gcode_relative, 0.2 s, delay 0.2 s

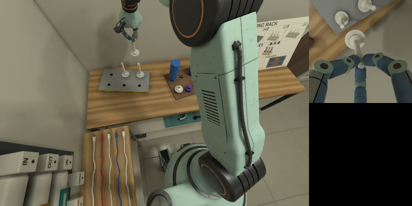R 603 162 1093, 20 6 -98, 94 26 21, 6, tips 0 -10 146, 11 6 146, -10 6 146. Base. Head -14 64. Camera 32 195 1507, 42 -11 -90, -25 -97 0

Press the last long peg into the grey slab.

G91 G1 X8.6 Y45.0 Z-9.8 A0.3 B0.0 C2.6 S11.1
